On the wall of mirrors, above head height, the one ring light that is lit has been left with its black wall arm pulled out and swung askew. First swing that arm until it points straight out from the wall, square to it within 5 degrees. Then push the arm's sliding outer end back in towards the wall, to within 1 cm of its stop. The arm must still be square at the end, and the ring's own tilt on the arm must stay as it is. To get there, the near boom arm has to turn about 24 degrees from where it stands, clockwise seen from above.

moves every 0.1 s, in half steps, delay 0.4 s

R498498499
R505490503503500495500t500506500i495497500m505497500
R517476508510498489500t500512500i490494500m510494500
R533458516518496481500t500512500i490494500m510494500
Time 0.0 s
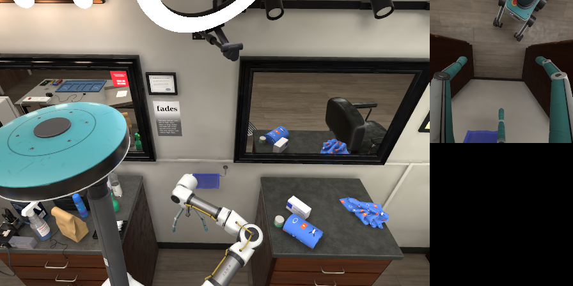C538 R472800461500600500412500548175t500404700i583548700m417548700e538741399

R547440521524494473500t500511500i491495500m509495500
R558426527529492468500t500511500i490495500m510495500e504426474
R561418528530492464500t500511500i490495500m510495500e502412468
R561412530532492463500t500511500i491495500m509495500e502418467
R559410529532492463500t500511500i491494500m509494500
R559406529532492465500t500511500i491494500m509494500
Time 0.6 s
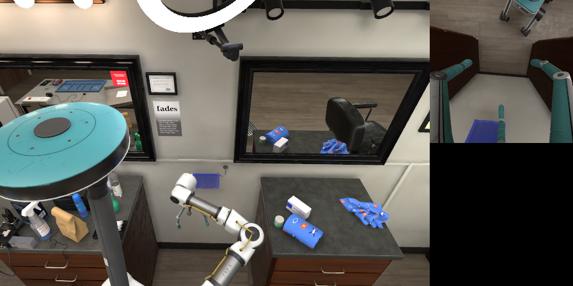C538 R479793465510599510411505546149t500420700i570540700m430540700e539734397

R556404527532492463500t500511500i490494500m509494500
R554402528532492463500t500511500i490495500m510495500
R554400526532494463500t500503500i496498500m504498500
R552396526530494464500t500514499i482490499m519490499e508462467
R551392524532492465500t500502500i497498500m503498500e508462465
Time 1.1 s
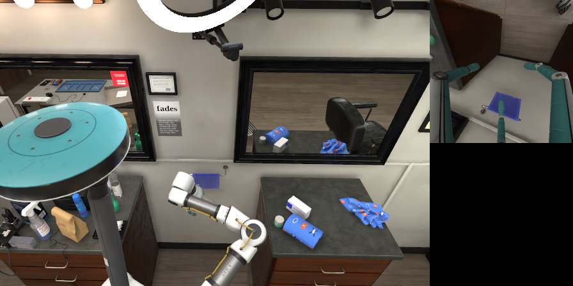C538 R494774473533588534411517543113t500438700i555531700m445531700e540720390

R547390523532492463500t500510499i488493499m511493499
R544390520532492463500t500495500i506503500m494503500
R544390518532492463500
R542386518532492463500
R539384517532492463500m497502500e512478464
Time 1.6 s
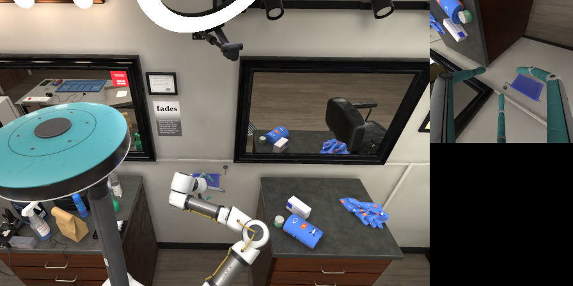C538 R506754479550569552415529544079t500452699i539523699m461523699e541713385

R536382514532492465500e511478462
R532382513532492465500
R529382509532492465500
R529380507532492463500
R526380506532492463500
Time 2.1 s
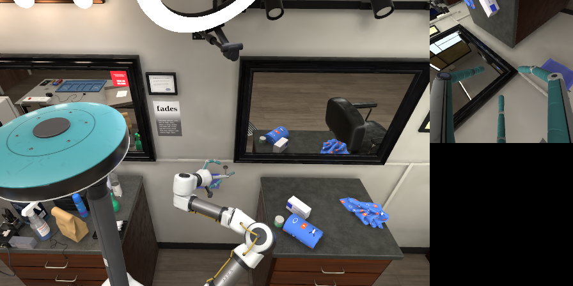C538 R516729485561541568421540547091t500448699i545526699m455526699e543708378

R524380504532492463500
R521380503532492463500
R518382499532492463500
R516382498532492463500
R513382495532492465500
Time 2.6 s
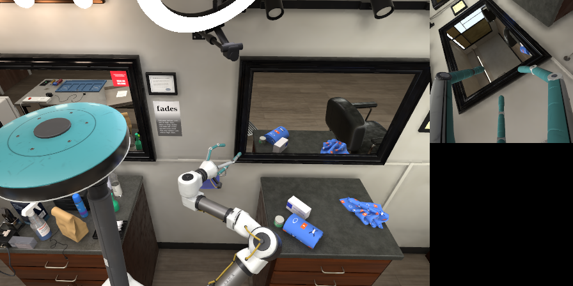C538 R524699488562504578430548553092t500448699i545526699m455526699e546704370

R511382493532492465500e516502473
R508384490532492463500e516504473
R507384488534492463500e515504476
R504388484532492463500e516510480
R502390485532492463500e515510484
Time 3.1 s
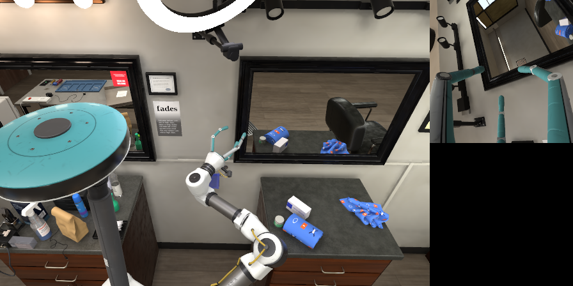C538 R528672488555471579440551561092t500448699i545526699m455526699e549705365

R499392482532492463500e513510486
R499394480532490463500e510510491
R499398480532490463500e509510494
R497398478532490463500e506508499
R494400475532492463500e501504504
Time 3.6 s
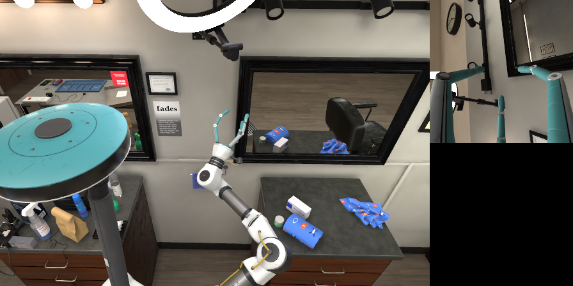C538 R529649486541444572448551569092t500448699i545526699m455526699e551705361

R493402473532492463500e498500507
R493408471532492463500e492494510
R493410471532492463500e485488516
R491420473529492466500e481484515
R490430476525494469500
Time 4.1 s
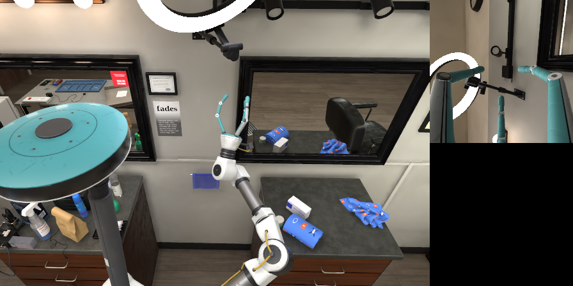C538 R528623480517419556457545578092t500448699i545526699m455526699e551706361

R491446480518494475500
R491460482514496482500
R493474487510498489500
hold
R493494498501500498500
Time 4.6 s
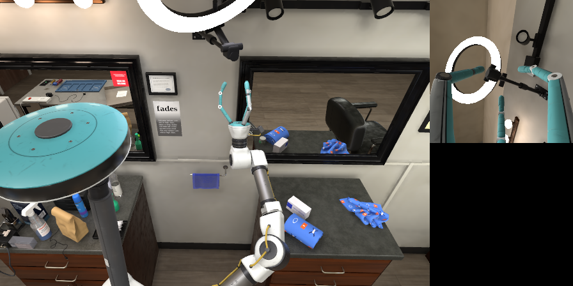C538 R526607474495408538462537585092t500448699i545526699m455526699e548703364

hold
R495496497
hold
R494494500t500504500i497498500m503498500
R488482501t500505500i496498500m504497500
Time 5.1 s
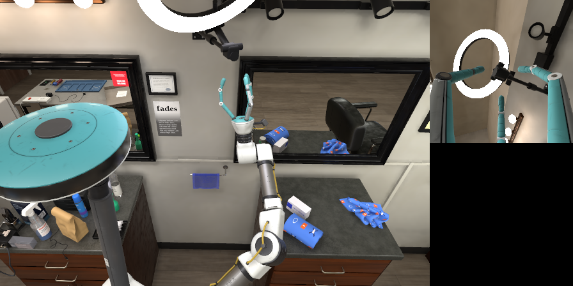C538 R525602471487406532464534587092t500448699i545526699m455526699e546701365

R482464502t500505500i496498500m504498500
R475446506502498500500t500505500i496498500m504498500
R469436510t500505500i496498500m504498500
R472430513t500505500i496497500m504498500
R475430517t500505500i496497500m504498500
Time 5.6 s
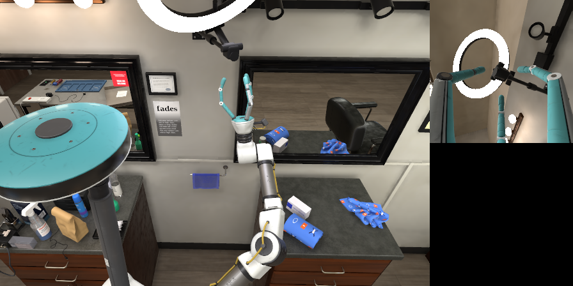C538 R525600471487406532464534587084t500452699i542524699m458524699e545700366

R481438515t500505500i496498500m504498500
R485448514t500505500i496498500m504497500
R490462509t500505500i496498500m504497500
R493472506t500505500i496498500m504497500
Rt500505500i496498500m504498500
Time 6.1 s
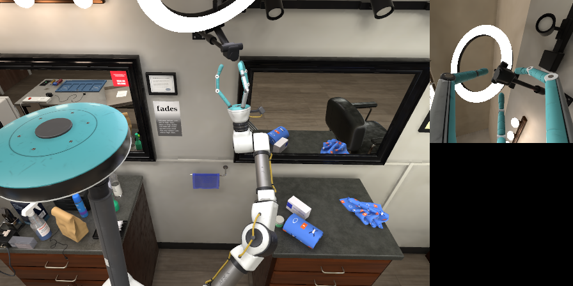C538 R521589473486406531463534587072t500458699i537521699m462522699e537695371

Rt500505500i496498500m505498500
Rt500505500i496497500m505498500
Rt500499500i496497500m504498500
Rt500499500i496497500m504497500
Ri499500500m500499500
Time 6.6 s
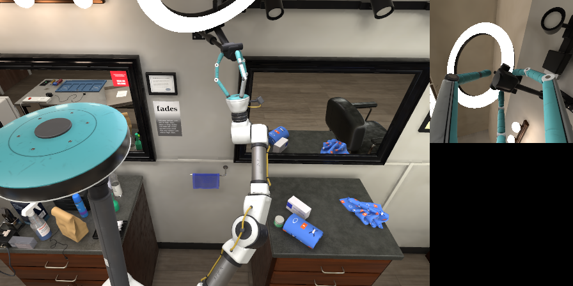C538 R519581476486406531463534587058t500466699i531518700m468518700e531692375

Rt500514497i485492496m516491496
Rt500527492i470484489m531484489
Rt500534489i460478483m541478483
hold
Rt500528491i460481484
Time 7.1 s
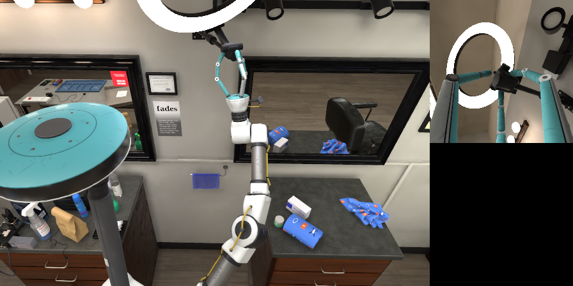C538 R519581476486406531463534587052t500466700i527515700m472515700e531692375

Rm540480483
R488502501500502502500i460482484
R476502496500506502500e506500492
R458502490500512500500
R438502483501518498500i459483483m541482484
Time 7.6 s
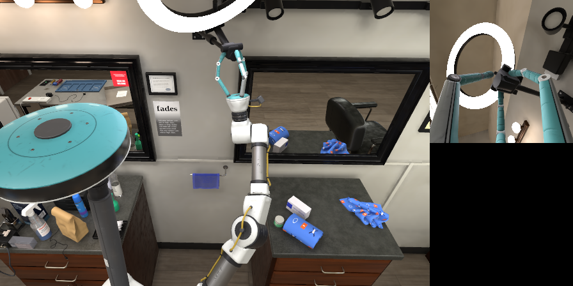C538 R519580475486406531463534586044t500473698i525512699m474513699e531692375

R418502479501522498500
R408502478502526500500
R404502481502528500500
R399502484502530500500e490492500
R398504487502530500500i458484483m541483484
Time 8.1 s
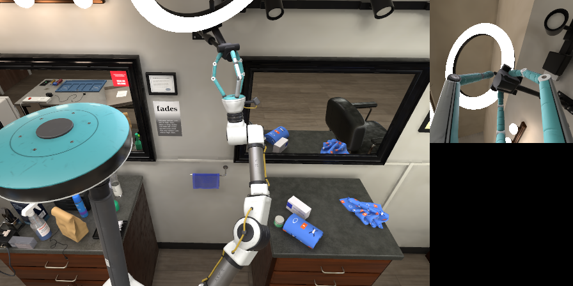C538 R513580473489406533471534589044t500473698i525512699m474513699e532691372

R397504491502530500500
R402504496502528500500
R413504499500524498500m542484483
R430504501500518498500
R447504503501514498500
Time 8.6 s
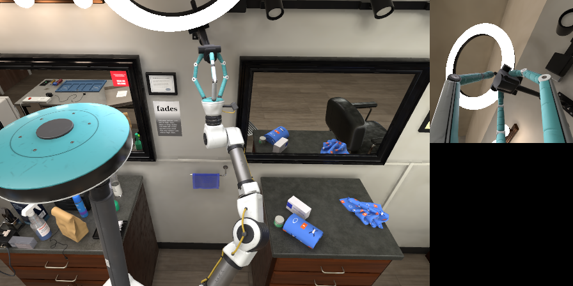C538 R496580469497406534489534593044t500473698i525513699m474513699e529689372

R464504511502510500500
R479504522t500526492i457485483m543483483
R485504537e479502524
R489504556m543485484
R492504576
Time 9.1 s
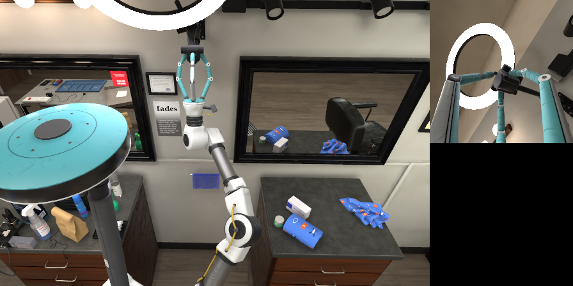C538 R485580468501406534501534594043t500473698i525513699m474514699e525687374

R491504589t500527492i458487484m542487485
R492504593
R491504589
R492504582t500527492m543487484
R492504574
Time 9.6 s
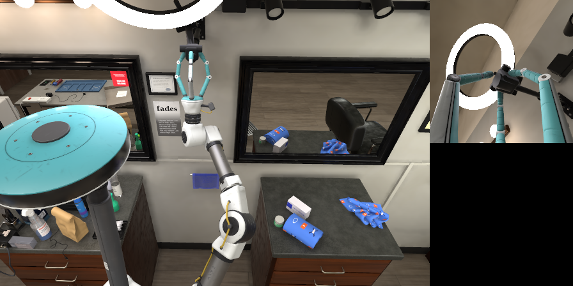C538 R484580474501406533502533594044t500472698i525511698m474512698e520687379

R491504564
R491504554
R491504548t500526492m543488484
R490504542
R491504537
